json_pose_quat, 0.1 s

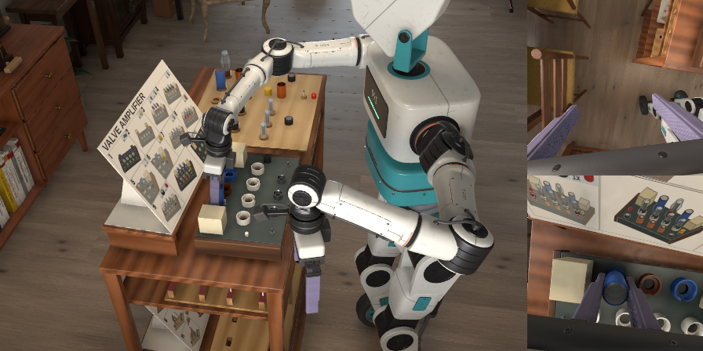R 566 -5 102, 10 -3 -99, -29 -96 0, 35. L 399 441 248, 0 0 -100, 0 -100 0, 128. Base. Camera 546 1246 1233, -7 -76 -65, -99 12 -4
{"right": {"position": [0.566, -0.005, 0.102], "rotation": [0.008, 0.987, -0.149, 0.054], "gripper": 0.035}, "left": {"position": [0.399, 0.441, 0.248], "rotation": [0.001, 1.000, 0.001, 0.000], "gripper": 0.128}, "base": [0.000, 0.000, 0.000]}

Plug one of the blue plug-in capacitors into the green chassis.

{"right": {"position": [0.566, -0.006, 0.089], "rotation": [0.010, 0.987, -0.149, 0.053], "gripper": 0.025}, "left": {"position": [0.400, 0.441, 0.248]}}
